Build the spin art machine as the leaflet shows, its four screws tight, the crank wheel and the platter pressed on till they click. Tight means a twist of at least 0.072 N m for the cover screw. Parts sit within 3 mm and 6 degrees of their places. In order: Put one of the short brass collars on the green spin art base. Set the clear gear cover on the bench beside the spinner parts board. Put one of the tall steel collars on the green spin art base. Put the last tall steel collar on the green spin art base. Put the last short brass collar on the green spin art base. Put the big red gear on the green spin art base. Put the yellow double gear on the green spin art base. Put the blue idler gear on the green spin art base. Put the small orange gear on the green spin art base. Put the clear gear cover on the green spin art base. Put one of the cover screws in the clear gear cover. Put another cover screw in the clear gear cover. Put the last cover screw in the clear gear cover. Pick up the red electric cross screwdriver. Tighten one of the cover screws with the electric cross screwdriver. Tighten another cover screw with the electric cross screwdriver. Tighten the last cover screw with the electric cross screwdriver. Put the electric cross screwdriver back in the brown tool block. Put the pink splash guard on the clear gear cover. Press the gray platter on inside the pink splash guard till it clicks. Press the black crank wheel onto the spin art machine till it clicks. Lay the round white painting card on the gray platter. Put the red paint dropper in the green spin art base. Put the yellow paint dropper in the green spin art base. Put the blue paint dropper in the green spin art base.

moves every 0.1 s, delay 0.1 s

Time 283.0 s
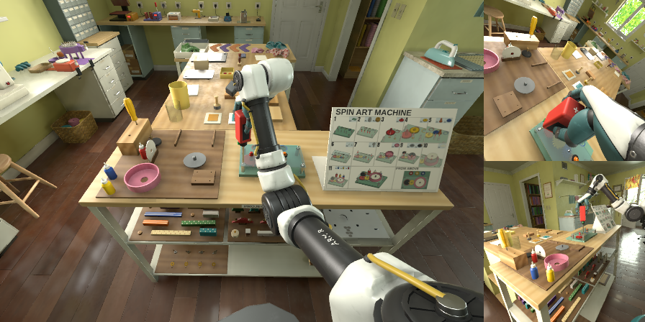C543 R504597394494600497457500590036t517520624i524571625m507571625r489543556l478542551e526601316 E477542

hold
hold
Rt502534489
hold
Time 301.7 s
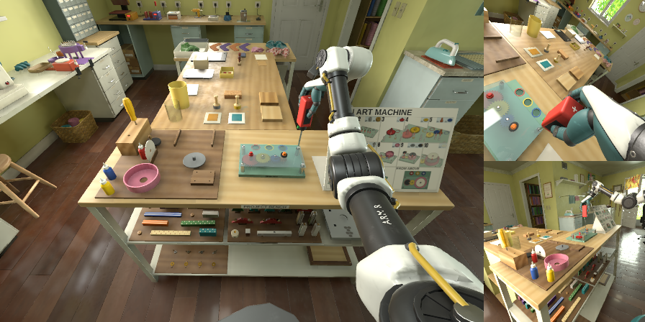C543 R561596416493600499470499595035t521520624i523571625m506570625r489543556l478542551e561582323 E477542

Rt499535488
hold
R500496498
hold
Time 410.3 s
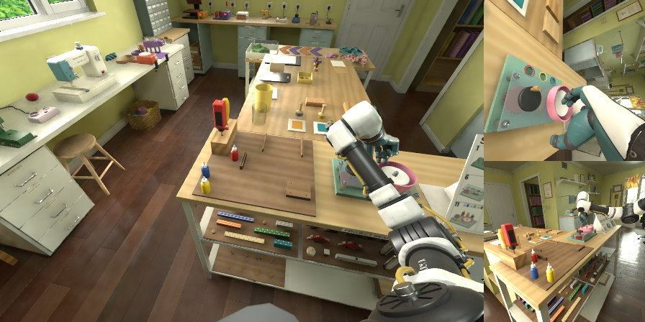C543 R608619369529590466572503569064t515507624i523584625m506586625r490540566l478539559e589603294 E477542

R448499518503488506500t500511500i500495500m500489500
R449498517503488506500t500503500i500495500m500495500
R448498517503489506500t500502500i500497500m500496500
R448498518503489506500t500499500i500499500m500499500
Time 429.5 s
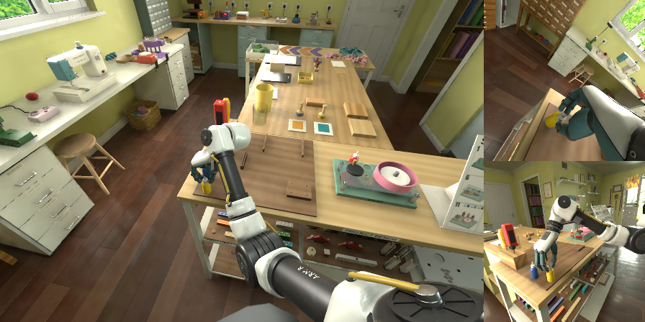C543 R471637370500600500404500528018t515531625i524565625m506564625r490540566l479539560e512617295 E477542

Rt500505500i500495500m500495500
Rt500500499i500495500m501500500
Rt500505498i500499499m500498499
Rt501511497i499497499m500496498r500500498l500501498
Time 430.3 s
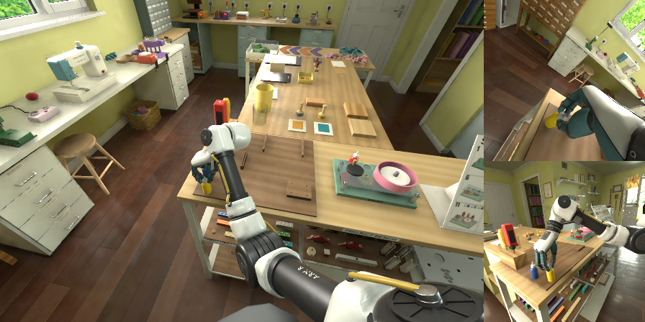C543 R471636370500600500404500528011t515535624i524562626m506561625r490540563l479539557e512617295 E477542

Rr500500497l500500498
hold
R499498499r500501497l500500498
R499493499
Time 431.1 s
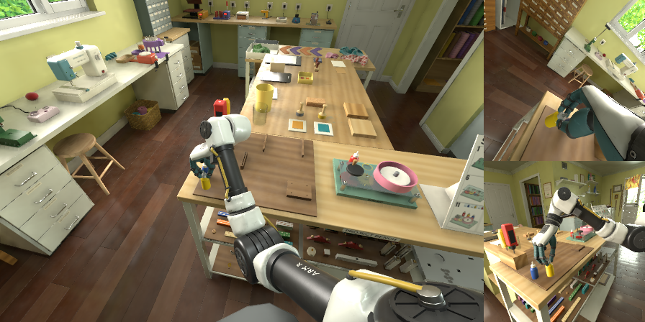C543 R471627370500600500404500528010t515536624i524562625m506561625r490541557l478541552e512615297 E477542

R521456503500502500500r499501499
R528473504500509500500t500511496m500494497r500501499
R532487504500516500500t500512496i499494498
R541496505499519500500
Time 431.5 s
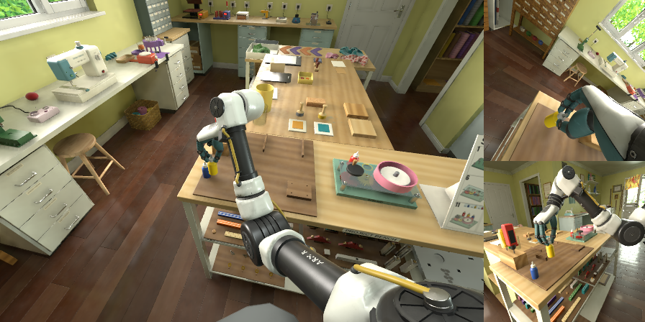C543 R480613372500600501407500536010t515535624i524561625m506560625r490543556l478542551e515611304 E477542

R549497508499520500500
R553498509500519500500t501512496
R554499509500519500500
R554499509500519500500
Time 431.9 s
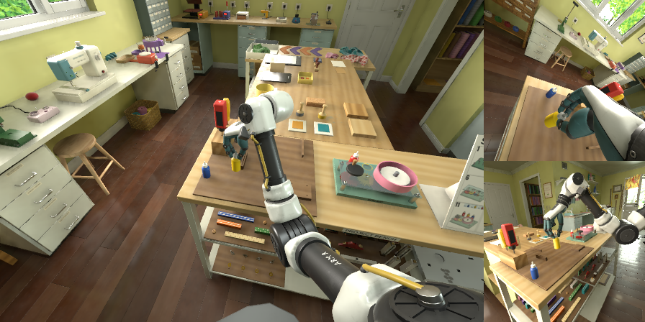C543 R501612375500600500420500560010t515536624i524561625m506560625r490543556l478542551e531615304 E477542

R554498509500520499500t501513496i499493498m500493497
R554498509500520499500
R553498509500519500500
R554498509500519500500
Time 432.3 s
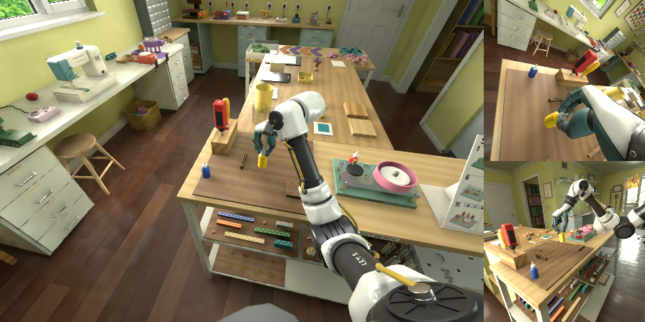C543 R524612379500600500441500580010t515536624i524561625m506560625r490543556l478542551e554615303 E477542

R554498508500519500500
R554498508501519500500
R554498509501520499500
R553498509500520499500
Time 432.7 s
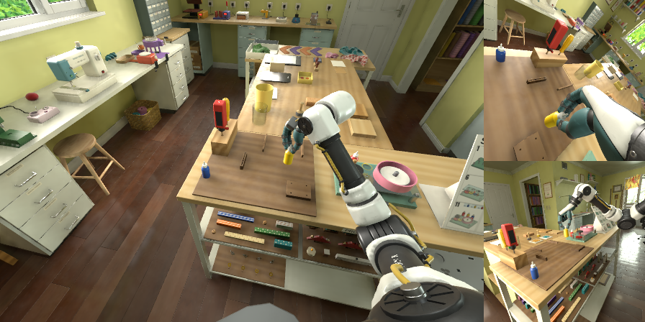C543 R546612383500600500465500594010t515536624i524561625m506560625r490543556l478542551e578608299 E477542

R553498509500519500500
R554498509501519500500
R554498509501519500500
R553498509500519500500
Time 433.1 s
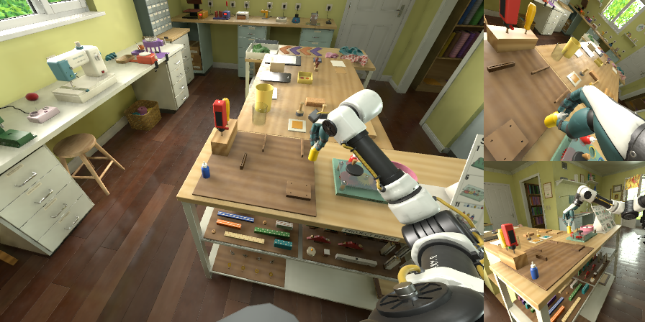C543 R569613387500600500492500600010t515536624i524561625m506560625r490543556l478542551e595596293 E477542

R553498509500520499500
R553498509500520499500
R553498509500519499500
R553498509500519500500
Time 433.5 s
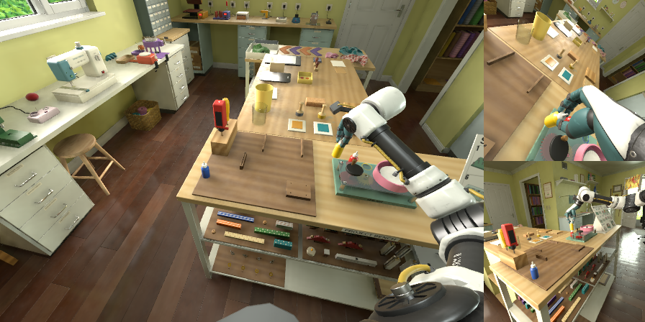C543 R592612391500600500521500598010t515536624i524561625m506560625r490543556l478542551e603587291 E477542

R553498509501519500500
R554498509501520499500
R552499509500519499500
R544503507500517499500
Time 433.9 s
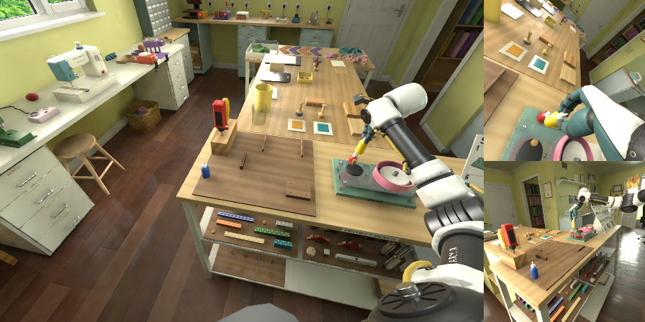C543 R615612396499600500547500588010t515536624i524561625m506560625r490543556l478542551e601586294 E477542

R533510505500514499500
R520526503500509499500
R511540501
R503539500
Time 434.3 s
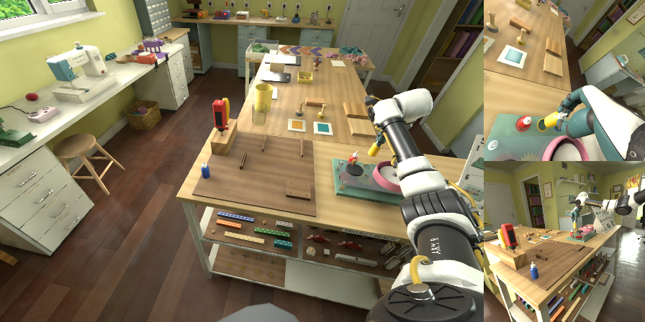C543 R628620398499600500562501579010t515536624i524561625m506560625r490543556l478542551e594588301 E477542

R500528499
R498513498
R498504498
hold
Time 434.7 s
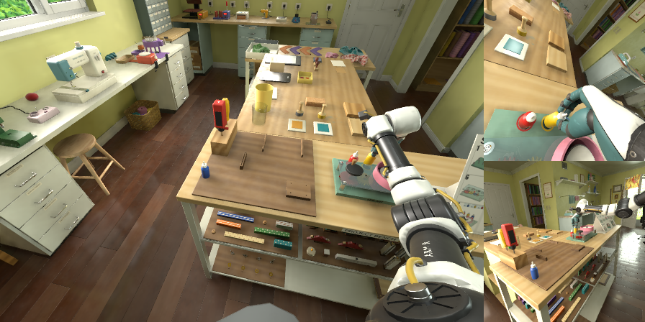C543 R629631398500600500562500579010t515536624i524561625m506560625r490543556l478542551e591593301 E477542

hold
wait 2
Rt502513496i498493498
R498497498
hold
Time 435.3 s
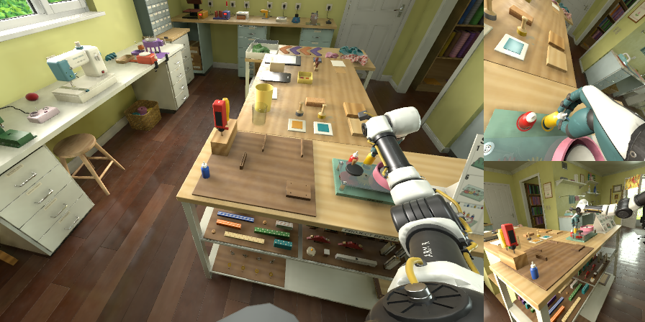C543 R629631398500600500562500579010t515536624i524561625m506560625r490543556l478542551e591593301 E477542

hold
hold
R500502497500500499500
R501507496500500498500
R500509496
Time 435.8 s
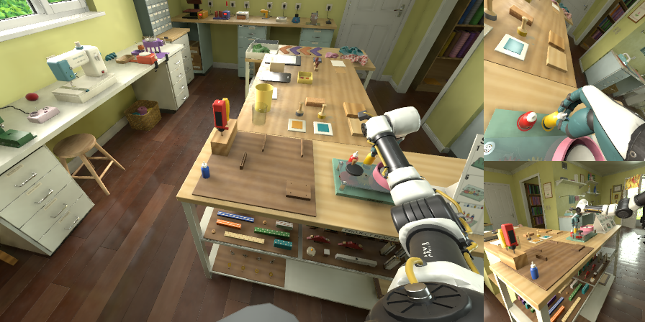C543 R629631398500600500562500579010t516536624i524561625m506560625r490543556l478542551e591593300 E477542

R500506497500500499500
R499505498
R499505498
R498503498
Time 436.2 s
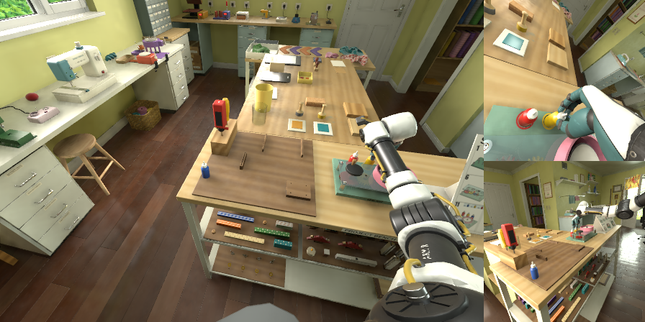C543 R629635397502600500562499579010t516536624i524561625m506560625r490543556l478542551e591594300 E477542

hold
R499498499
hold
hold
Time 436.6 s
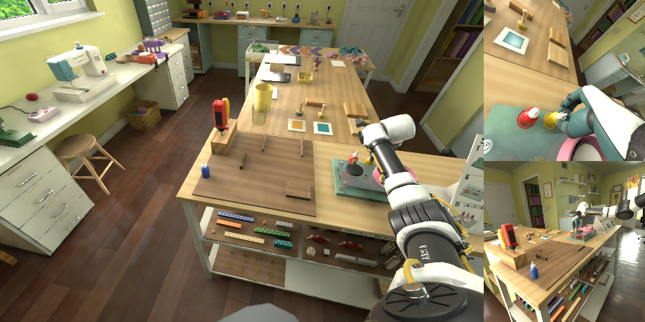C543 R629636397502600500562499579010t516536624i524561625m506560625r490543556l478542551e590595300 E477542

R499498498t500506498i499496499m500496499
Rt500499500i500499500m500499500
Rt500498500i500502500m500502500
Rt500497500i500505500m500505500
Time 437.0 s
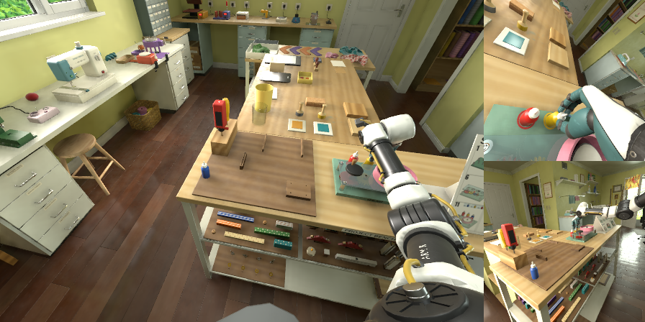C543 R629636397502600500561499579011t516534624i524561625m506560625r490543556l478542551e590595300 E477542

Rt500492500i500508500m500509500r500499502l500499501
Rm500506500r500497503l500500503
Ri500502500r500498506l500499503
Rr500499504l501498506
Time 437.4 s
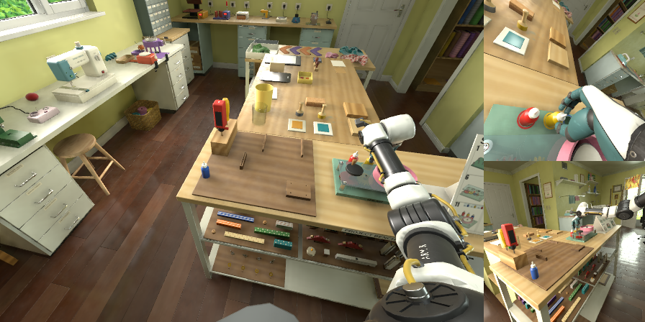C543 R629636397502600500562499579026t516527625i524569625m506568625r490541557l478541552e590595300 E477542

hold
Rt499500500r500500502l500500503
Rr500500502l500500502
Rr500500502
Rr500500502
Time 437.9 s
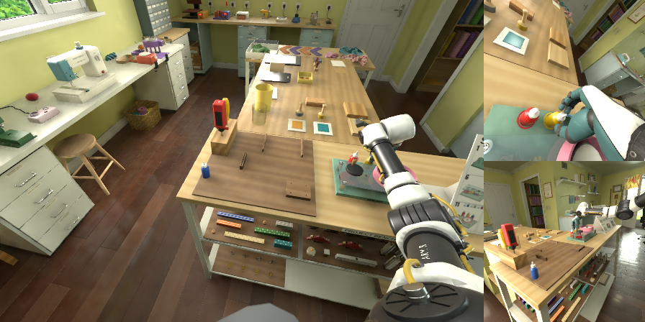C543 R629636397502600500562499579028t515525625i524568625m506568625r490540563l478540559e590595300 E477542

R499495498t500497500i500503500m500503500r500500502
R499479498r500500502
R496464498500499500500
R482466500500495500500
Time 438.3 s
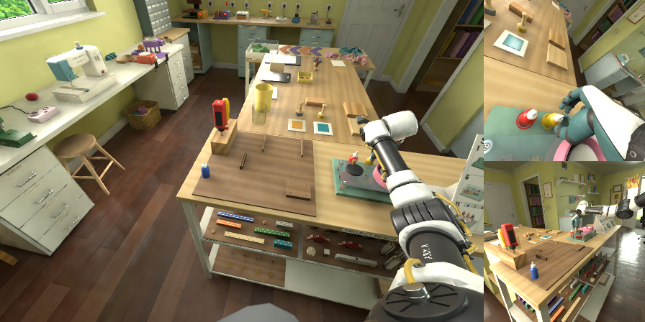C543 R629631397502600500561499579033t515523625i524571625m506571625r490540566l478539559e591594300 E477542

R466479501500490500500
R453491502500487500500
R447497503500485500500
R443500504499484501500
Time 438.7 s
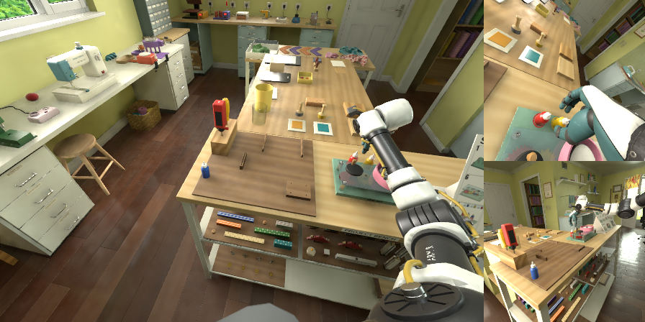C543 R614624399503600500549498587033t515523625i524571625m506571625r490540566l478539559e593593298 E477542

R443500504499484501500
R444499504500484501500
R443500504500483501500
R444499504500483500500
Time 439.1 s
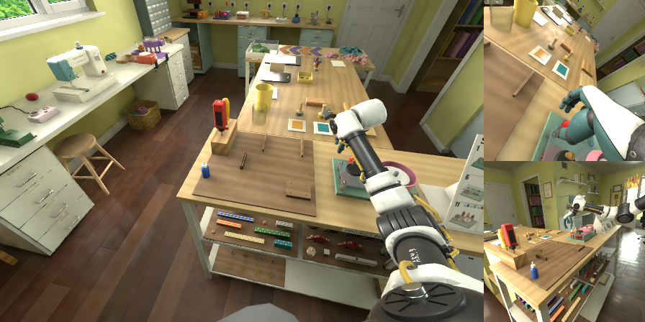C543 R591625401502600500528499596033t515523625i524571625m506571625r490540566l478539559e586600300 E477542

R444499504500484500500
R443500504500484501500
R443500504500484501500
R444500503500483500500
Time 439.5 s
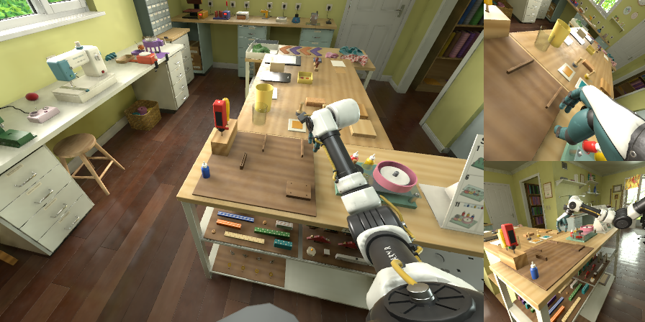C543 R568625403501600500504500600033t515523625i524571625m506571625r490540566l478539559e574606304 E477542

R445499501500484500500
R444499498500484500500
R444499494500484501500
R444500491500484501500
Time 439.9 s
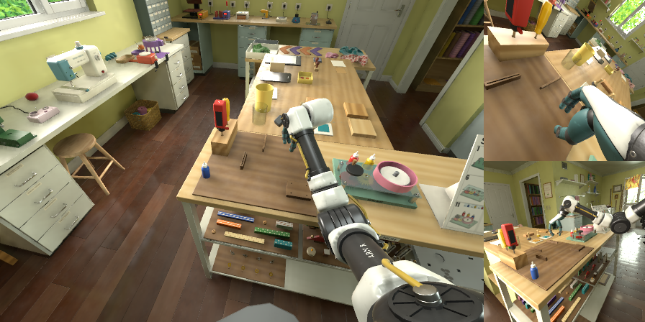C543 R545626404501600500481500598033t515523625i524571625m506571625r490540566l478539559e559609307 E477542

R446500488500484500500
R446499487500484500500
R445499486500483500500
R445500486499484501500
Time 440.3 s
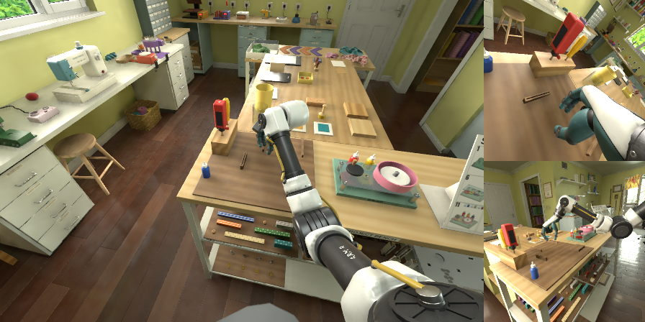C543 R522626400501600501458500591033t515523625i524571625m506571625r490540566l478539559e545612308 E477542

R445500487500484501500
R446500487500484500500
R446500487500484500500
R445499487500484500500
